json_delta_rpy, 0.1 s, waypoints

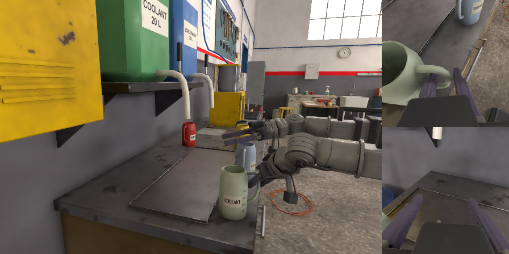R 726 -179 188, 93 29 -24, 29 -96 -1, 78. L 610 -75 84, 39 -62 -68, -84 -54 0, 26. Camera 591 596 394, 32 -92 -20, -94 -33 1

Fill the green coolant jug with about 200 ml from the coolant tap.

{"right": {"position": {"x": 0.2, "y": 0.2, "z": 0.1}, "rotation": {"roll": -0.1, "pitch": -0.2, "yaw": 0.0}}, "left": {"position": {"x": 0.0, "y": 0.0, "z": -0.5}, "rotation": {"roll": 0.1, "pitch": -0.3, "yaw": 0.0}, "grip": 0.38}}
